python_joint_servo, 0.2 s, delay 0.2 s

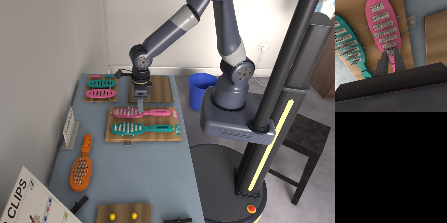R joints -27 32 98 0 50 13, 423 186 48, 0 0 -100, 24 -97 0, 16. Torso joints 432. Base. Camera 237 1003 717, 7 -77 -63, -99 -15 8
arm.servo_j([-0.473, 0.563, 1.706, -0.004, 0.872, 0.228])
arm.gripper.move(0.016)
torso.move(0.432)
base.move(0.000, 0.000, 0.000)

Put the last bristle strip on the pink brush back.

arm.servo_j([-0.471, 0.575, 1.708, -0.002, 0.860, 0.225])
arm.gripper.move(0.000)
